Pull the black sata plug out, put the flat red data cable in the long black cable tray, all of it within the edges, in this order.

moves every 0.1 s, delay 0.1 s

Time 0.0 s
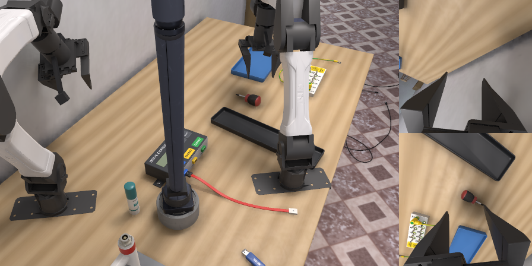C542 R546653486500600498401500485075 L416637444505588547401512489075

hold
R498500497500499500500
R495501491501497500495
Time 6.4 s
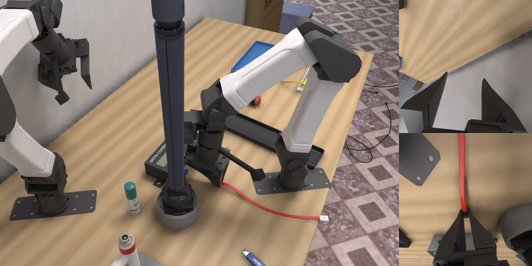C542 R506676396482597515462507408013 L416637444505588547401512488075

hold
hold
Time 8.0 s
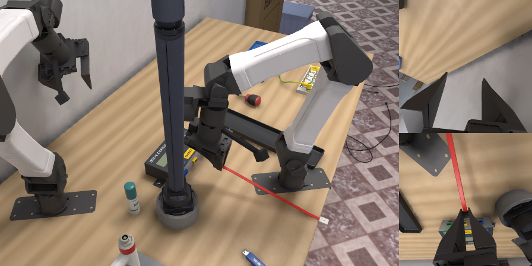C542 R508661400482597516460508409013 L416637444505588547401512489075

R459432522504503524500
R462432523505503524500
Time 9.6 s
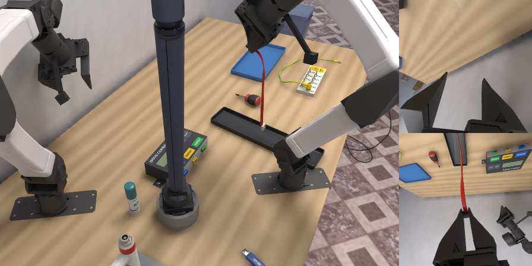C542 R531600440454569556446528421013 L416637444505588547401512489075

R537505498509504492500
R530504495507502493500
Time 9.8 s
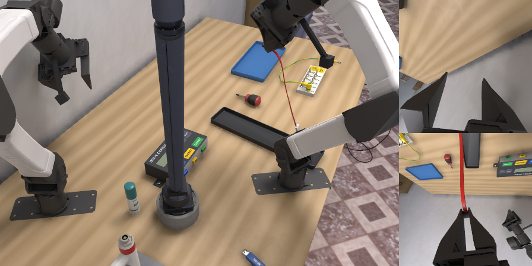C542 R539600441460567562444536425013 L416637444505588547401512489075

R525501494506502494500
R517501496504501496500
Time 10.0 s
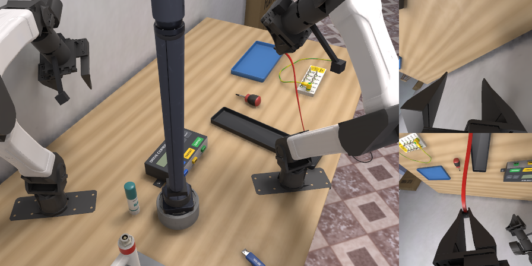C542 R546601440466566567444544429013 L416637444505588547401512489075

R511501498503501497500
R505501498
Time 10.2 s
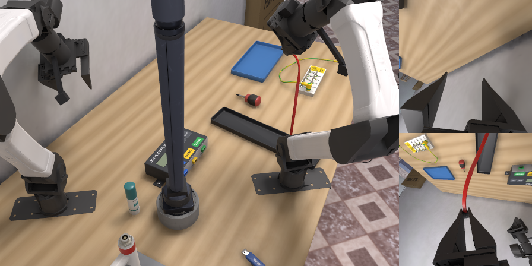C542 R552601439470564571445549433013 L416637444505588547401512489075

hold
hold
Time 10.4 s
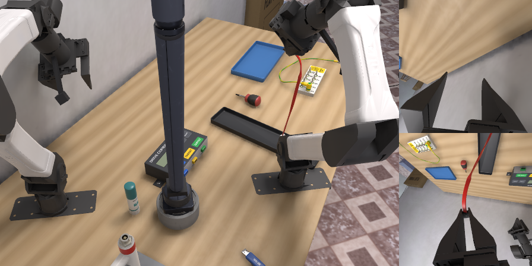C542 R553601439471564572446551433013 L416637444505588547401512489075

hold
hold
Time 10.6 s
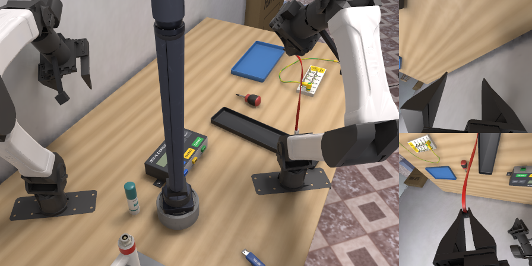C542 R553601439471563572446551433013 L416637444505588547401512489075

hold
hold
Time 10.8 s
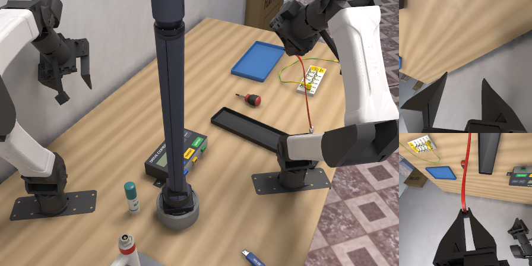C542 R553601439471563572446551433013 L416637444505588547401512489075

hold
hold
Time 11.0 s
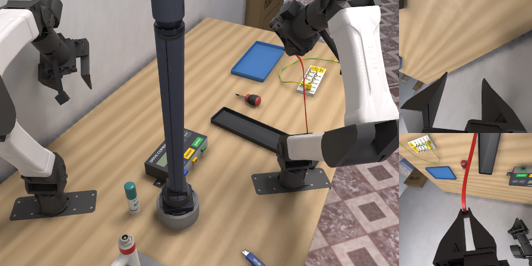C542 R553601439471563572446551433013 L416637444505588547401512489075

hold
hold
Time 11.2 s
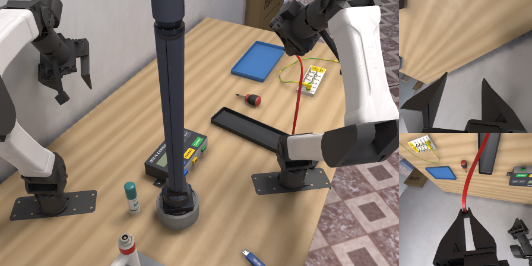C542 R553601439471563572446551433013 L416637444505588547401512489075

hold
hold
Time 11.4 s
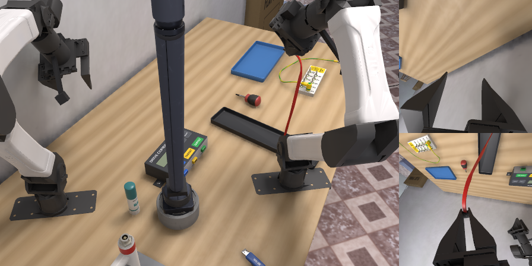C542 R553601439471563572446551433013 L416637444505588547401512489075

hold
hold
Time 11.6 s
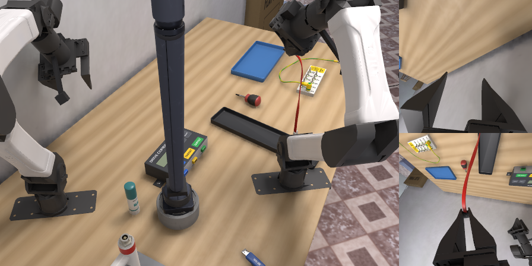C542 R553601439471563572446551433013 L416637444505588547401512489075

hold
hold
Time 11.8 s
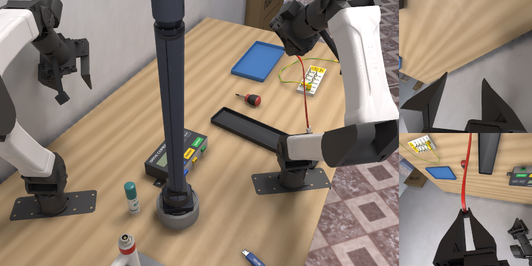C542 R553601439471563572446551433013 L416637444505588547401512489075

hold
hold
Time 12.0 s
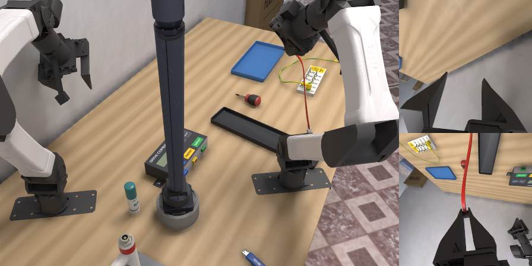C542 R553601439471563572446551433013 L416637444505588547401512489075

hold
hold
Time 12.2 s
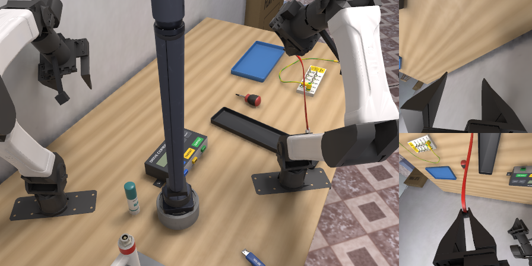C542 R553601439471563572446551433013 L416637444505588547401512489075

hold
hold
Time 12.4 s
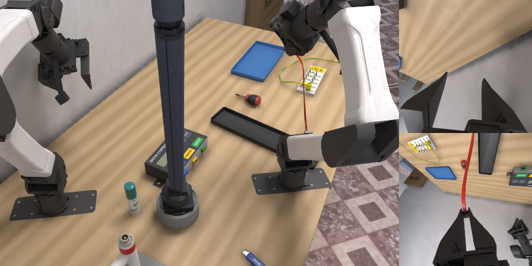C542 R553601439471563572446551433013 L416637444505588547401512489075

hold
hold
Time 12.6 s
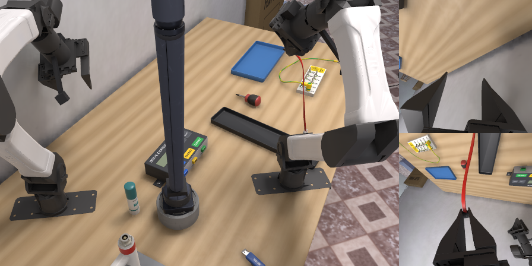C542 R553601439471563572446551433013 L416637444505588547401512489075

hold
hold
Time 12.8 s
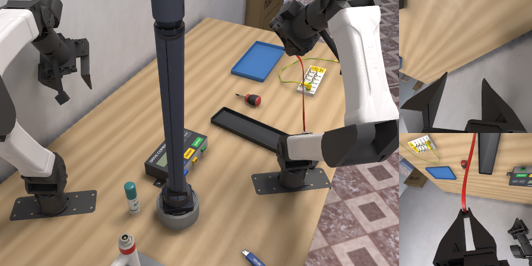C542 R553601439471563572446551433013 L416637444505588547401512489075

hold
hold
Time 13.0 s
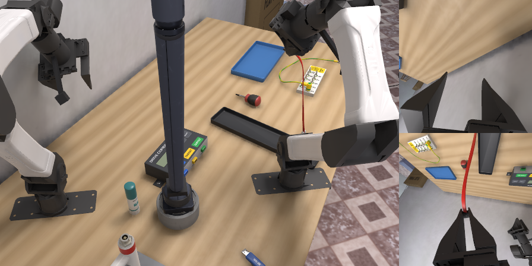C542 R553601439471563572446551433013 L416637444505588547401512489075

hold
hold
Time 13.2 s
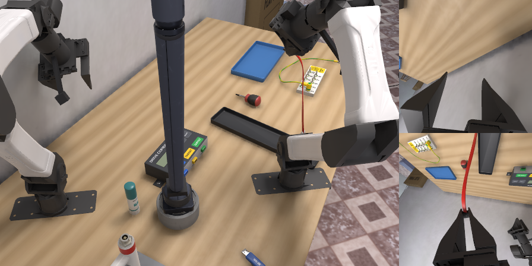C542 R553601439471563572446551433013 L416637444505588547401512489075

hold
hold
